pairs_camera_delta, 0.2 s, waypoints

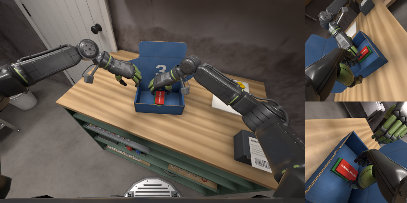R 42 -45 659, 1 44 90, -100 -5 4, 59, tips 14 9 125, 21 84 125, 4 84 125, -12 84 121, -27 86 110. L -103 -82 599, 11 41 91, -99 -2 12, 40, tips 14 -19 124, 21 -74 125, 4 -74 125, -13 -75 122, -27 -77 109. Base. Head 0 52. Camera 560, 0 -62 -79

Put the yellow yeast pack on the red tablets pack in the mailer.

R: position x=+50 y=-23 z=-45 rotation rx=-0.2 ry=+0.0 rz=+0.2 grip=+1 thumb thumb_x=+0 thumb_y=+0 thumb_z=+0 index index_x=+0 index_y=+1 index_z=+0 middle middle_x=-1 middle_y=+1 middle_z=+1 ring ring_x=+0 ring_y=+0 ring_z=+0 | L: position x=+0 y=+0 z=-1 rotation rx=+0.1 ry=-0.4 rz=+0.4 grip=+1 thumb thumb_x=+0 thumb_y=+0 thumb_z=+0 index index_x=+0 index_y=+0 index_z=+0 middle middle_x=+0 middle_y=+0 middle_z=+0 ring ring_x=+0 ring_y=+0 ring_z=+0 little little_x=+0 little_y=+0 little_z=+0 | base forward=+0 left=+0 turn_left=+0.0 | head pan=+0.1 tilt=-0.1
